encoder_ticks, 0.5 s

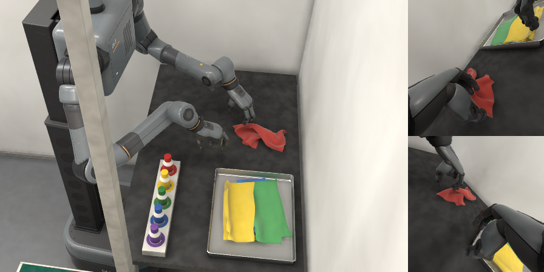R joints 7 31 -54 118 -2 -67 44, 443 -33 121, 1 0 -100, 93 36 1, 50, tips 17 14 124, 27 80 125, 6 80 125, -13 40 66. L joints -2 23 -24 106 17 -57 6, 515 179 72, 0 -1 -100, -93 38 0, 45, tips 17 -16 124, 26 -77 124, 6 -77 125, -13 -40 67. Torso joints 794. Base. Camera 650 -1233 1492, -13 66 -74, 98 22 2
2130,2403,1436,3393,2029,1284,2546,50,17,14,124,27,80,125,6,80,125,-13,40,66,2028,2312,1779,3251,2247,1399,2113,45,17,-16,124,26,-77,124,6,-77,125,-13,-40,67,794,0,0,2048

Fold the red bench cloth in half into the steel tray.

2087,2469,1469,3442,2061,1314,2525,50,17,14,124,27,80,124,6,79,125,-13,40,67,2076,2273,1754,3174,2218,1420,2128,45,17,-16,124,27,-77,124,6,-77,124,-13,-40,67,794,0,0,2048
